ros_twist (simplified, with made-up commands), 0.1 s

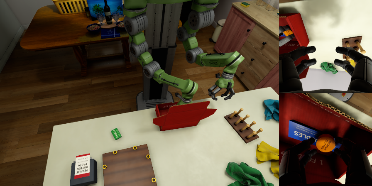R 478 73 50, 9 5 -99, -48 88 0, 54, tips 18 -36 146, 18 34 147, -18 33 147, -18 -33 147. L 459 281 164, 34 -9 -94, 0 100 -10, 46, tips 18 31 130, 18 -31 130, -18 -31 130, -18 31 130. Base. Camera 951 -241 929, -61 3 -79, 9 100 -3

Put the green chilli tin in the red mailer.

right_twist: {linear: {x: 0.001, y: -0.067, z: 0.172}, angular: {x: 0.00, y: 0.00, z: 0.00}}
right_gripper: {position: 0.064}
right_thumb: {thumb_x: -0.001, thumb_y: -0.033, thumb_z: -0.002}
right_index: {index_x: 0.000, index_y: 0.031, index_z: 0.000}
right_middle: {middle_x: 0.000, middle_y: 0.037, middle_z: 0.000}
right_ring: {ring_x: 0.000, ring_y: -0.034, ring_z: 0.000}
left_twist: {linear: {x: 0.000, y: 0.000, z: 0.000}, angular: {x: 0.00, y: 0.00, z: 0.00}}
left_gripper: {position: 0.046}
left_thumb: {thumb_x: 0.000, thumb_y: 0.000, thumb_z: 0.000}
left_index: {index_x: 0.000, index_y: 0.000, index_z: 0.000}
left_middle: {middle_x: 0.000, middle_y: 0.000, middle_z: 0.000}
left_ring: {ring_x: 0.000, ring_y: 0.000, ring_z: 0.000}
cmd_vel: {linear: {x: 0.000, y: 0.000}, angular: {z: 0.00}}
